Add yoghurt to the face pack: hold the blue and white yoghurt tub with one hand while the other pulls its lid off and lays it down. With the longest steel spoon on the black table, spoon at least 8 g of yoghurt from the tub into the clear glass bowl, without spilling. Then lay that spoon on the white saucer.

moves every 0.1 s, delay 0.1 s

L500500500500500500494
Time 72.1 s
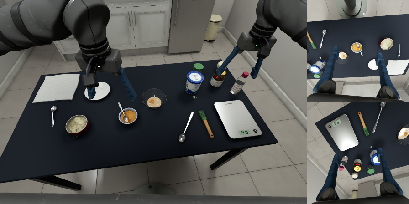C553 R585601362500600500400500510124e629559295 L466592325500600500400500510124e385545312

R499502501500503502500 L503501503500498499500
R498504503501508505500 L509503507500494498500
R497510507503517511500 L519507515499487495500
R495515511504527517500 L530512524499480492500
R493520514505535522500 L539515532499474489500
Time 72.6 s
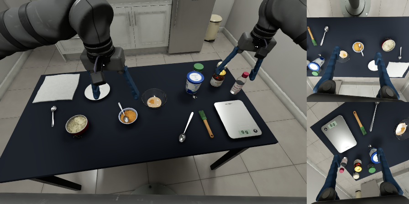C553 R584603364493600502403492522124e630560294 L470593328503600500400503501118e387546313

R491522516506540525500 L546517537499470487500
R491523517507542527500 L548518539499468486500e528540513
R491523518508543527500 L549518540500467486500e530541511
R492523518507543528500 L549518540500466486500e531541509
R492522518505541529500 L549518540500466486500e532539507
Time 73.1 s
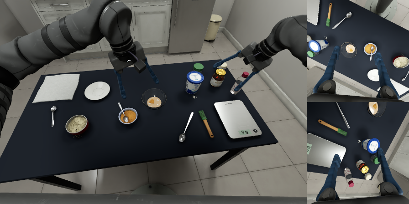C553 R580613371464590524441458569124e636569282 L489601344521598503412520457118e398560319

R492521517502538532500 L549518540499467486500e534538505
R492521517498534535500 L549518541498467486500e536538503
R492522517494530539500 L549518541497468485500
R491522517492527542500 L549518540494469484500e536532500
R492522517491526544500e491536485 L549518540492470483500e536528499
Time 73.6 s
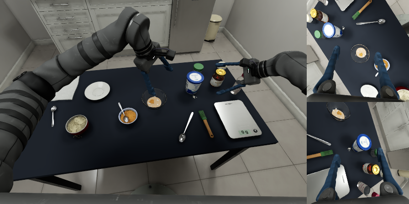C553 R577623378443568546508448585124e640577269 L510608361536592513448532421118e413576321

R492521517491525544500 L549517540490471482500
R493521516491525543500 L549517540489471481500e539525497
R494520516491524542500 L549517540489472481500e539523495
R496518513492521535500 L548517540489472481500
R498514510494515527500 L549518540489472481500e543518493
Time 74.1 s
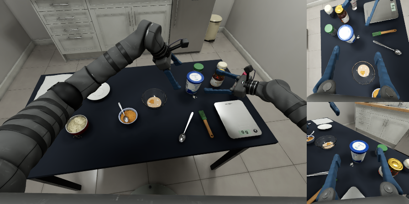C553 R573631385430534563562484577124e635594264 L531616378553583517494524403118e430587321

R499508507497510516500 L547517540489472481500e543514493
R499504503499505508500 L545516538490472482500
R499501501 L538513532492477485500
L529509524494482489500e528503495
L517506516497489493500e514499498
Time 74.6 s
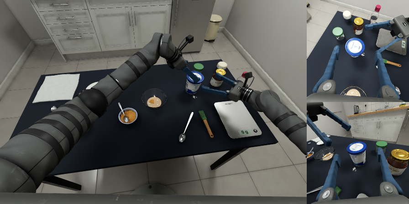C553 R573634387432523570572500570124e629604261 L550623394564572526534503406118e449592318

hold
hold
hold
hold
R497503502
R493508506
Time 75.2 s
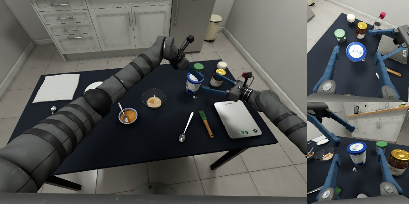C553 R573634387432523570572500570124e629604261 L553624396565570530541500409118e453591318

R487516511
R482522516
R477528520
R474530522
R474530522
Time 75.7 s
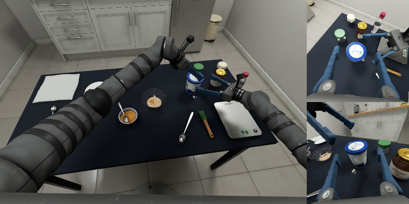C553 R567641392432523570571500570124e623609266 L553624397565570530541500409118e453591318

R477526521
R481520517
R485513514
R490508509
R494505507
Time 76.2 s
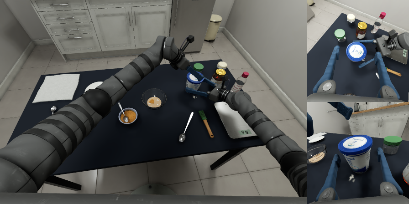C553 R558651401432523569571500570124e611615275 L553624396565570530541500409118e453591318

hold
hold
hold
R500500500500500500460
R500500500500500500460
R500500500500500500460
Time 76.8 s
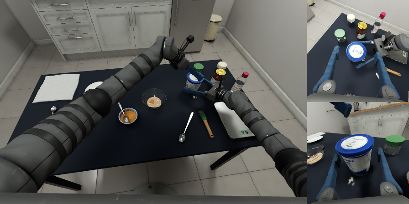C553 R556653402432523570572500570124e609616277 L553624397565570530541500409118e453591318

hold
R500500500500500500460
R500500500500500500460
R500500500500500500490
R500500500500500500490
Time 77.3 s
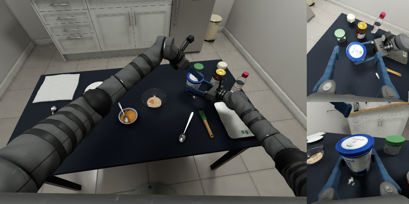C553 R556653402432523570572500570081e608616277 L553624396565570530541500409118e453591318

R500500500500500500490
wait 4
L503503501
L506506503
L513513506
L517518509
L519523510e526489499
L517524509e526488498
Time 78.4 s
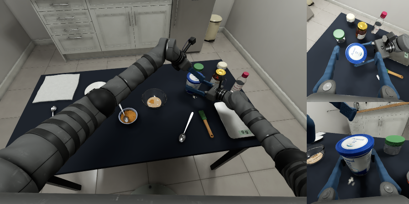C553 R556653403432523570572500570081e608616277 L557627398565570529541500409118e458590317

L512522507
L507519503
L503514502
L501509500
L501505501
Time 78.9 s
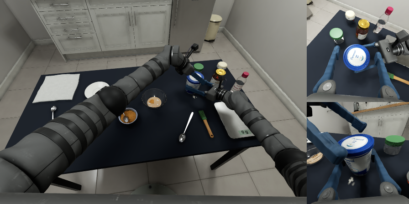C553 R556653403432523570572500570081e608616277 L562637401566570529541500409118e467587316

L500502500
hold
L499500500500500500460
L499501500500500500460
L500500500500500500460
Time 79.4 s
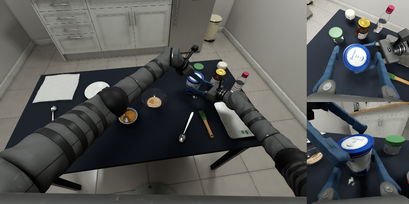C553 R556653403432523570572500570081e608616277 L562638401565570530541500409118e467587316

hold
L500500500500500500460
L500500500500500500460
L501500500500500500490
L501499500500500500490
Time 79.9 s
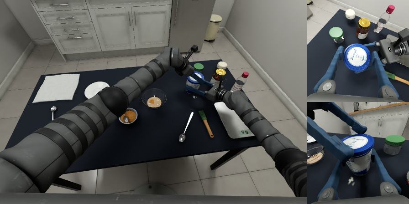C553 R556653402432523570572500570081e609616277 L562638401565570530541500409095e467587316

L500497500500500500490
L500492500
L500487499
L498479496500501499500
L493478492499502500500
L484480482499507500500
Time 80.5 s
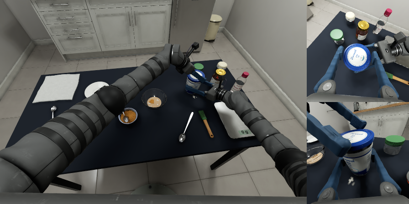C553 R556653403432523570572500570081e608616277 L561633400566569530541501409095e465587317

L475487470499511500500
L466496458500515500500
L461501451499517499500
L458506448499517500500
L457509447499517500500e445522487
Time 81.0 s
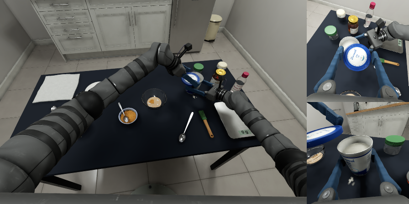C553 R556653402432523570572500570081e609616277 L549629386570569519525501403095e446594318

L458513447499517500500
L458514447499516500500
L458514448498516500500
L457514448498515500500
L457514449499515500500
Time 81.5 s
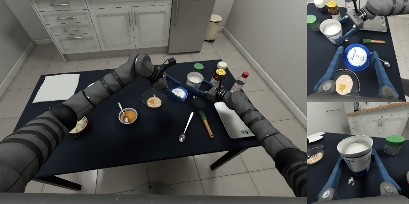C553 R556653402432523570572500570081e609616277 L531634363572570503503501400095e422602311

L457515449499515500500
L457514449499516500500e458506475
L458515449499516500500
L460519452499514500500
L464525456499512500500
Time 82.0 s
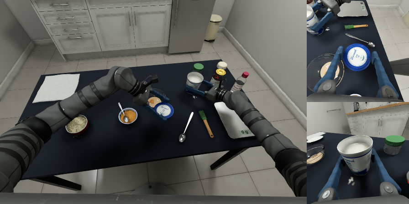C553 R556653402432523570572500570081e609616277 L511641340570570486479501402095e399606298

L472536466499509500500
L480544476
L488546485499503500500
L492541491
L496530496
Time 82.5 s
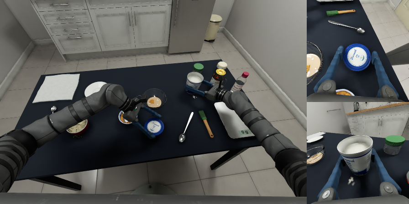C553 R556653402432523570572500570081e609616277 L503656329569569479471500404095e393609291

L498521499
L500512500
L500508500
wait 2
L500503499
L500501499
L500500499
L500499499500500500521
hold
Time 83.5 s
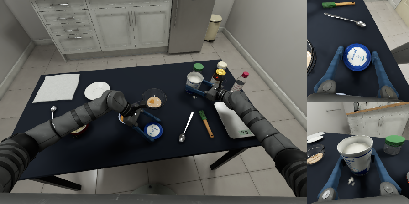C553 R556653402432523570572500570081e608616277 L502663329569569479471500404095e394611288

hold
hold
hold
hold
hold
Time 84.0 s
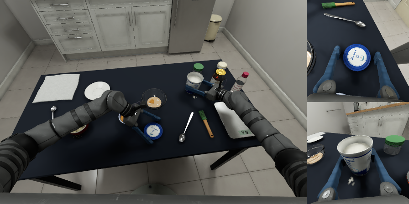C553 R556653402432523570572500570081e608616277 L502663329569569479471500404116e393611288

L500495500
L500489500
L502478501501502501500
L505471501502506502460
L513469502504516505460
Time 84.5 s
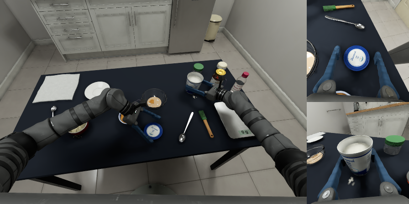C553 R556653402432523570572500570081e608616277 L502658329568570479470500405116e393610289

L521473501506526508460e534474549
L530478503509537511500
L535482504511543513460
L537485505513547513460
L537488505514547513460
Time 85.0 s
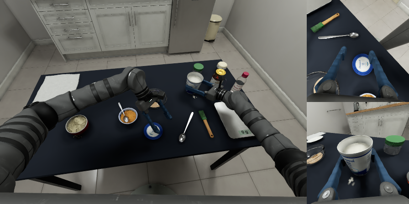C553 R556653403432523570572500570081e608616277 L513648330544581462431504428076e409598310

L536493505515547510460
L537499506517547507500
L537505506518547504500e576466511
L538509506519547501500
L537511505519546500500
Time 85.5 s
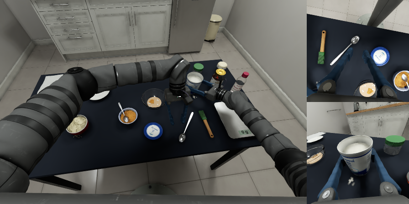C553 R556653403432523570572500570081e608616277 L529647332506593465400504492032e444576325

L535511505518543499500
L528509504515534499500
L520506504510524499500
L511503503506513499500
hold
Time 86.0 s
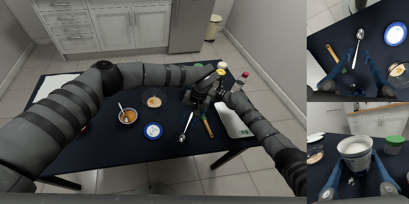C553 R556653403432523570572500570081e608616277 L542651334494599487411500545032e467569323

L501500500501502500500
hold
hold
L500504500
L500508500
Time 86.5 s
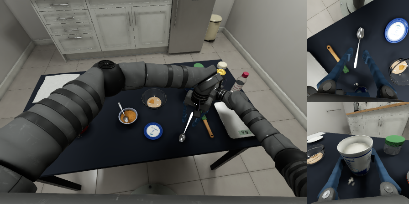C553 R556653403432523570572500570081e608616277 L542651334493599488412500547032e467568323

L499516500499499500500
L498522501
L497527501
L498526501
L498522500500500501500
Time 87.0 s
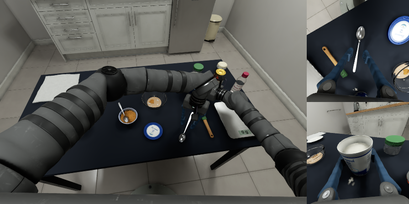C553 R556653402432523570572500570081e608616277 L542659334493599487411500546032e468572321

L499517500e503513495
L499511500
L500507500
hold
hold
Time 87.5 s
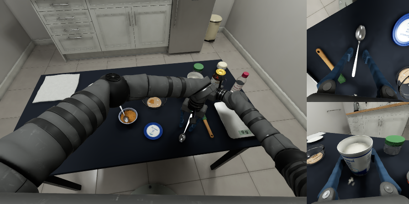C553 R556653402432523570572500570081e608616277 L541665334492599487411500546032e469577320

L500501500500499500468
hold
hold
L500501500500500500500
hold
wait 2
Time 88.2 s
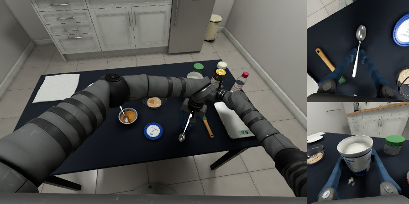C553 R556653402432523570572500570081e608616277 L541665334493599486411500546006e469577320

L500498500
L500496500
L500489500
L500483500
L500475500
L500471500
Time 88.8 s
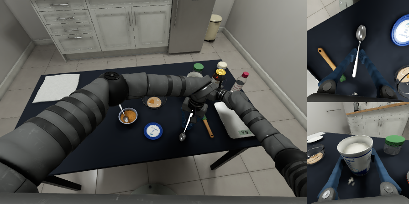C553 R556653402432523570572500570081e608616277 L541661334493599487411500546006e468574321

L500474500
L500481500499500500500
L500490500
hold
hold
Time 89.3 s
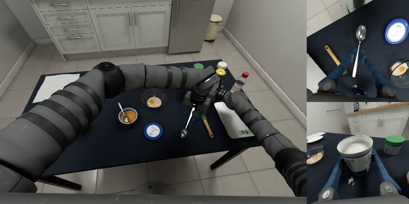C553 R556653403432523570572500570081e608616277 L541652334493599486411500546006e467570323

hold
L498493503500496500500
L495484507500491500500
L490469515500483500500
R500499500 L486458521500476500500
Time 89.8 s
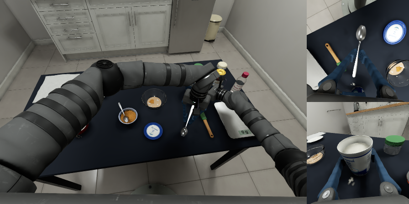C553 R556653402432523570572500570081e608616277 L540649336494599486408500540006e466568323

R499496499 L483448525500470500500e474478510
R497492498 L482444526500467500500
R493483495500499500500 L481443527499466500500
R488477492500498500500 L482445527499466500500
R481473485500494500500 L484454524500464501500
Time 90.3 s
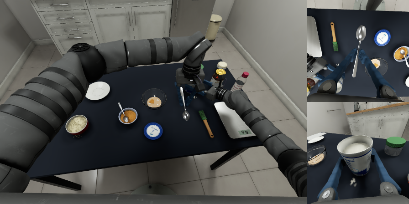C553 R555650401432523569571500570081e610615276 L533627346501599485400500496006e455559327

R472475479500490500500 L486466521501462501500
R465477473500486501500 L489480517501459501500e482501502
R460480471500485500500 L491491515501457501500e483509501
R459483470500485500500 L492497513501455501500e485513500
R461486471500487500500 L493500512502454502500e487512500
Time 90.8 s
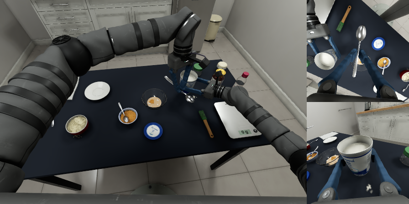C553 R542640392422524558559500580081e616611275 L528615355508599488420500440006e447555329

R465491474 L493500512502454502500e489512500
R469494478500495501500 L493500512501455502500
R476497483 L492499513501455502500
R484498488 L492500513501455502500
R492499493 L494500514501456502500
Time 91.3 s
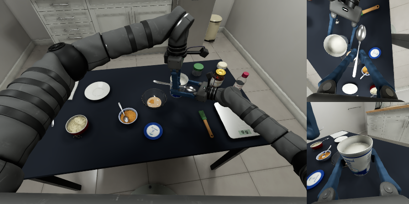C553 R528637382416523549551500586081e617610274 L524615360510599497476499403006e442559329

R497499497 L498500516501459502500e506507499
L505500523500466502500
L513501529500474502500
L518501534500481502500
L521501535501485501500
